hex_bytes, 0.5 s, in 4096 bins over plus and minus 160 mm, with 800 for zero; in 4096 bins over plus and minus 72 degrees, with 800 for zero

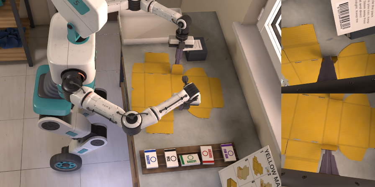R 319 1549 953, 0 97 26, 100 0 0, 0. L 318 1549 1243, 0 97 -26, 100 0 1, 0. Base. Camera 1613, 6 83 55, 100 -7 0

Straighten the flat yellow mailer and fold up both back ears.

A54801995806881802FFF5A27FC98C8077747FFFFF800800800
